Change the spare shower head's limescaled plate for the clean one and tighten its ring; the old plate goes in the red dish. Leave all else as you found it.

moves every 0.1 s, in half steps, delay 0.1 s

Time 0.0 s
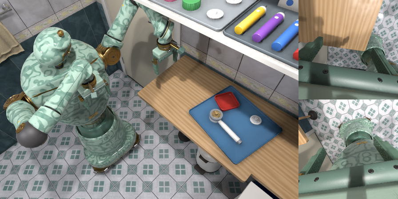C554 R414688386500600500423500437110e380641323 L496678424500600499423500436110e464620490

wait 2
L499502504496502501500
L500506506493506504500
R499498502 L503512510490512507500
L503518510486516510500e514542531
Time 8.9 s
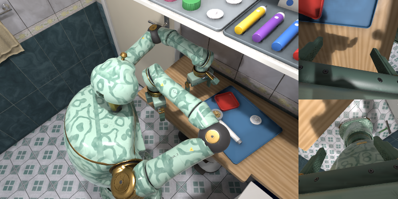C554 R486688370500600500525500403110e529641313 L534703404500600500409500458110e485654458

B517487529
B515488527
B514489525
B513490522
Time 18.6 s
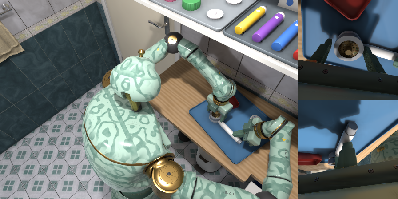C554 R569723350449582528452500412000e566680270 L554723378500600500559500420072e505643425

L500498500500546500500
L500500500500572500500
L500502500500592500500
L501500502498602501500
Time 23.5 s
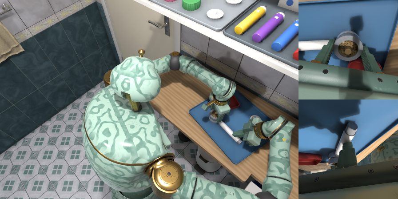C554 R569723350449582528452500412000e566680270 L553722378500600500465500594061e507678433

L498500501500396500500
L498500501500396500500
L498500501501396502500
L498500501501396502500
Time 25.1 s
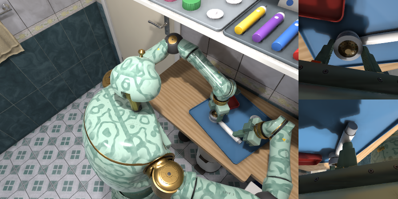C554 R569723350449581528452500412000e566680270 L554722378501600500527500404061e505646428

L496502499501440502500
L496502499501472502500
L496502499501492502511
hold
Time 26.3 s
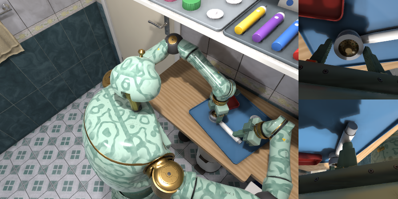C554 R569723350449582528452500412000e566680270 L553722378500600500506500400072e505647428

L502500499500604500500
L500500500501604502500
L500500500501604502500
L502500499498604501500
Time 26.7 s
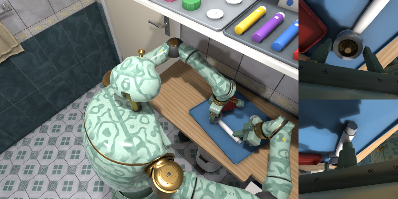C554 R569723350449582528452500412000e566680270 L553722378500600500435500424072e506655432

L500500500498604501500
L500500500500602500500
L502500499500602500500
L502500499500604500500
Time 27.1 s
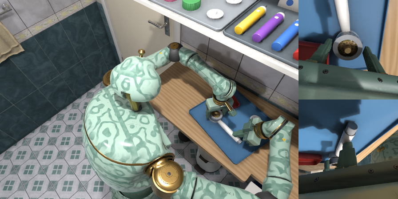C554 R569723350449582528452500412000e566680270 L553722378500600500401500490072e507664433

L500502500500604500500
L500502500500602500500
L500500500500602500500
L500500500500604500500
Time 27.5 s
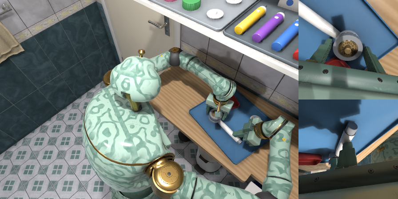C554 R569723350449582528452500412000e566680270 L553722378500600500421500561072e507671433

L500500500500604500500
L502500499500604500500
L502500499500604500500
L500500500500602500500
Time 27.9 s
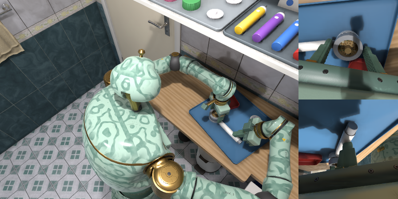C554 R569723350449582528452500412000e566680270 L553722378500600500486500599072e507679432

L500500500500596500500
L502500499500586500500
L502500499500560500500e499528490
L500500500500528500500
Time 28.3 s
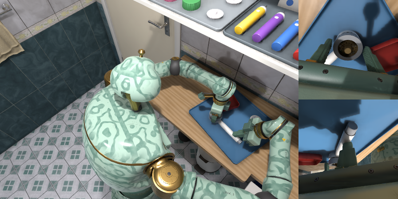C554 R569723350449582528452500412000e566680270 L553722378500600500550500587072e507685430

hold
L499500498500500500500
hold
L500500500
L500500500500500500478
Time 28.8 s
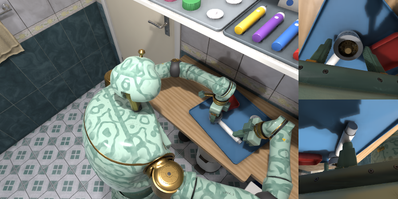C554 R569723350449582528452500412000e566680270 L553722378500600500556500583072e507687430

hold
hold
hold
L500500500500494500500
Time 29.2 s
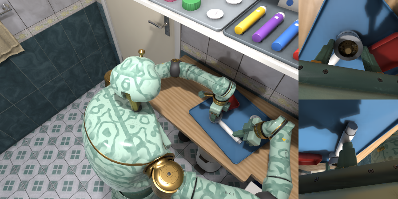C554 R569723350449582528452500412000e566680270 L553722378500600500556500583061e507687430

L500500500500470500500
L500500500500440500500
L500500500500416500500
L500500500500404500500
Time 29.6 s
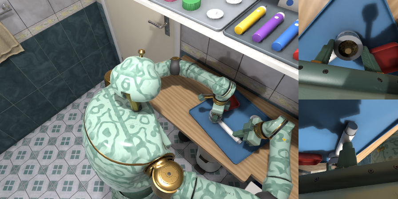C554 R569723350449582528452500412000e566680270 L553722378500600500529500596061e507685431

L500500500500398500500
L500500500500396500500e500468506
L500500500500396500500
L500500500500396500500
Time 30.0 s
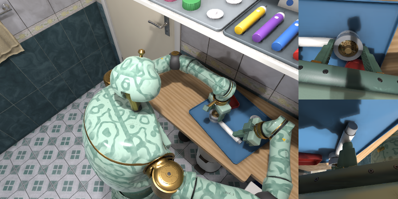C554 R569723350449582528452500412000e566680270 L553722378500600500456500590061e507677433

L498500501500396500500
L498500501500396500500
L498500501500396500500
L498500501500396500500
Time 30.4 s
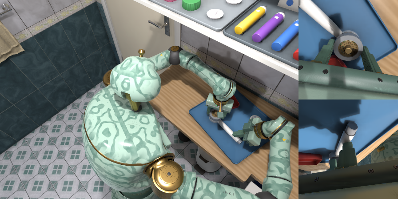C554 R569723350449581528452500412000e565680270 L553722378500600500406500534061e507669433

L498500501500398500500
L498500501500396500500
L498500501501396502500
L498502501501398502500
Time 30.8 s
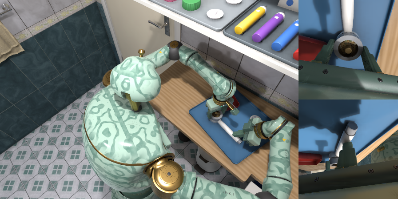C554 R569723350449581528452500412000e565680270 L553722378500600500409500459061e507661433

L498502501502398501500
L496502501502396501500
L496502501502396501500
L496502501502396501500
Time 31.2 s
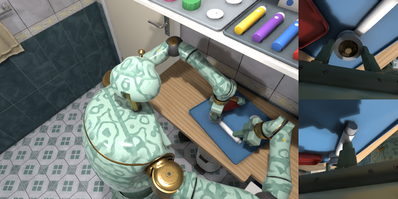C554 R569723350449581528452500412000e565680270 L554721378500600500462500408061e506653431

L496502499502396501500
L496502499501398502500
L496502499501410502500
L498502501502426501500
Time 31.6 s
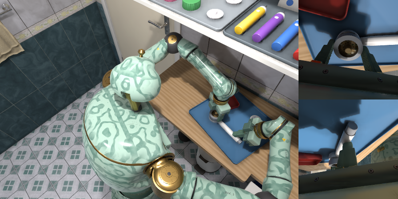C554 R569723350449581528452500412000e565680270 L554721378500600499535499406061e505645427

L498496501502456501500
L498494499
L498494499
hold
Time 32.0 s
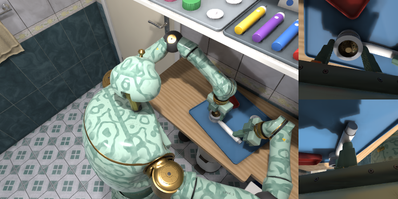C554 R569723350449581528452500412000e566680270 L553721378500600500559500420061e504641425

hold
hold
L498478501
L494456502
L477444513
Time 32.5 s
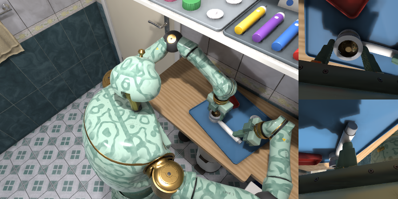C554 R569723350449581528452500412000e565680270 L553719378500600500559500419061e504640425

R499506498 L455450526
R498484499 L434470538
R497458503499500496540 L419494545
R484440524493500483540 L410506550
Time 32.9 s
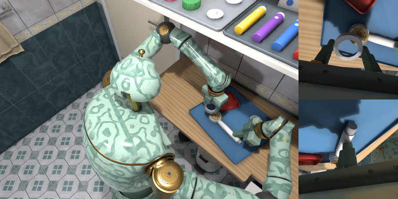C554 R569722350449582528452500412000e566679270 L545709383500600500559500419061e496632432

R470444546483500472531 L408508550
R458470569475500459500 L409508552
R453496581473498450500 L411510551
R452506583473498450500 L416510548
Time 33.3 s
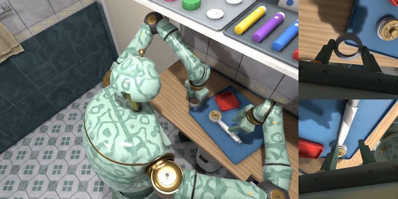C554 R564712359466592519452500412046e568671279 L526710393500600500559500419061e484628445

R456504576477500457500 L423508544
R466504560484500467500 L439504533
R475502543492500479500 L459504523
R487500520 L478502511
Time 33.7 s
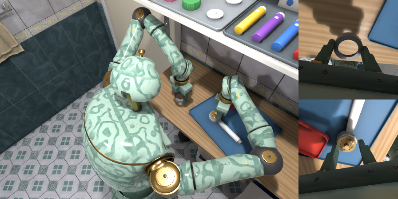C554 R555713375497600501452500412046e567661303 L511712402500600500559500419061e471628455

R495500506499500498500
hold
L499500498
hold
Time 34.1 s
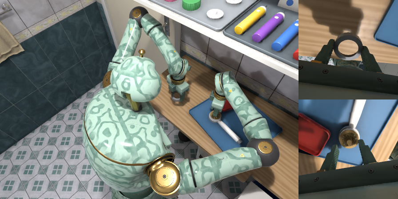C554 R554713378501600500452500412046e566660307 L508712403499600500559500419061e468628456

hold
hold
L498500499
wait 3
R499516498500500500484
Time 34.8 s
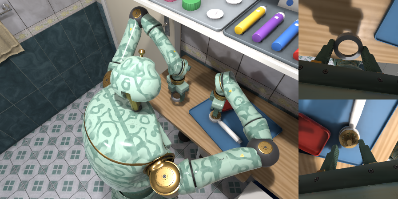C554 R554713378500600500452500412046e566660307 L508713403499600500559500419061e469628456

R497532497e504528499
R497534497
R499524498
R499512498
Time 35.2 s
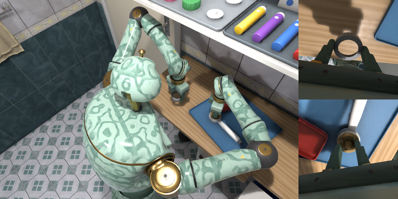C554 R553719377500600500452500412030e567664307 L508713403499600500559500419061e469628456

hold
hold
hold
R498500501500500500470
hold
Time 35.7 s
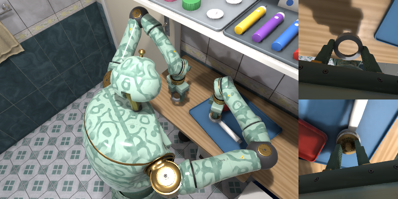C554 R553720377500600500453500412030e567665306 L508713403499600500559500419061e469628456

hold
hold
R502486501
R506462507
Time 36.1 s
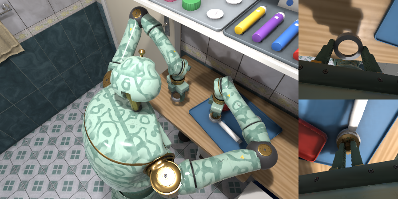C554 R553720377500600500453500412013e567665307 L508713403499600500559500419061e469628456

R519456530
R541472561
R555494582
R559510587
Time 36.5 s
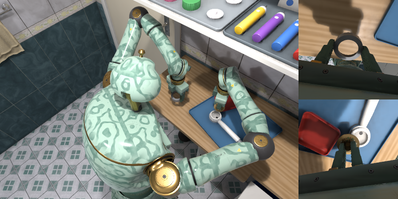C554 R560713386500600499452499412013e565660312 L508713403499600500559500419061e469628456

R551518574502500499500
R537522554
R522518531
R510508512
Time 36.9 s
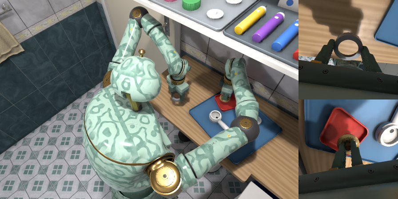C554 R569717400499600500452499412013e559662328 L508713403499600500559500419061e469628456

hold
hold
hold
R510514497
R517528493
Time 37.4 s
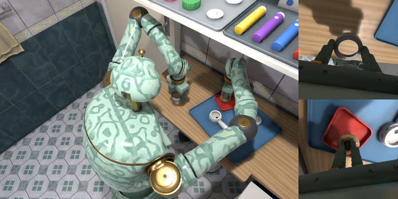C554 R570718401500600500452500412013e558662329 L508713403499600500559500419061e469628456

R513536494
R505532496
R500524500
R498514501
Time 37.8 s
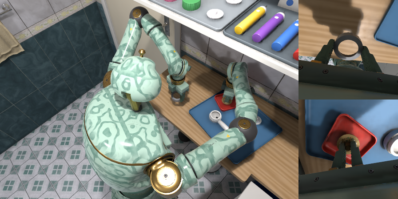C554 R573725400500600500452500412013e558666329 L508713403499600500559500419061e469628456

R498506501
R499502498
hold
hold
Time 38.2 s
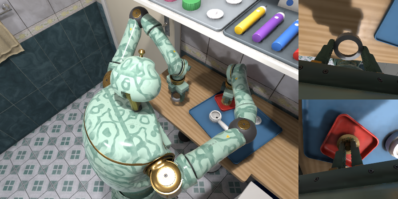C554 R573726400500600500453500412013e558667329 L508713403500600500559500419061e469628456

R500498500
hold
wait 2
R498500499500500500517
hold
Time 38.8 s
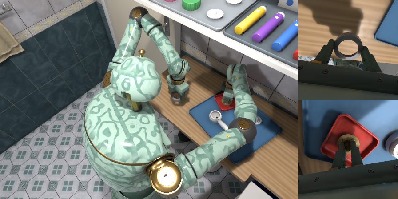C554 R573726400500600500452500412013e558667329 L508713403499600500559500419061e469628456

hold
R500498500
hold
R499484498
R499464498500498500516
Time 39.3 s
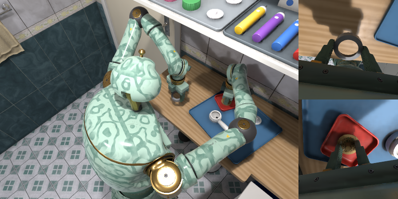C554 R573726400500600500452500412030e558667329 L508713403499600500559500419061e469628456

R512448486
R528442469500500500500
R550458450
R562482436
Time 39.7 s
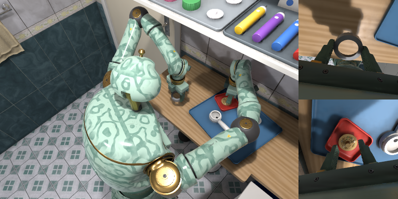C554 R576717397500600500453500412046e559662326 L508713403500600500559500419061e469628456

R569500430
R571504429
R567510432
R560518436
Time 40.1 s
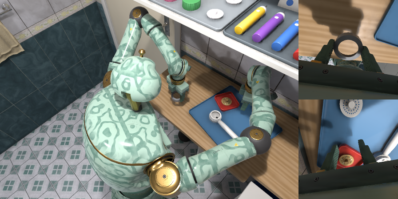C554 R590715383500600500453500412046e564660315 L508713403499600500559500419061e469628456

R548522450
R534520467
R518514482
hold
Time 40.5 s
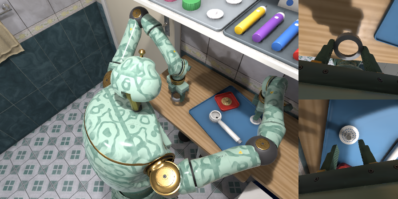C554 R600720372500600500453500412046e566662309 L508713403499600500559500419061e469628456

hold
hold
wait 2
R498498499
R498496499
